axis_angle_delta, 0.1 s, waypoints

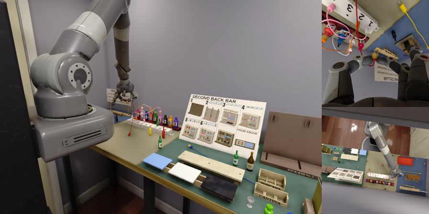R 589 430 1030, 36 38 -85, -68 73 4, 7, tips 0 -18 158, 30 94 177, 0 12 161, -30 94 177. Base. Camera -106 -501 1275, 73 64 -25, 66 -75 1

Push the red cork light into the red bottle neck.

position: 3.4 -1.0 -0.6; rotation: 0.41 -0.45 0.79 13.4; gripper: 0.0; thumb: 0.0 1.5 -0.9; index: 0.0 -0.1 0.1; middle: 0.0 -2.7 -2.0; ring: 0.0 0.0 0.0
base: 0.0 0.0 0.0
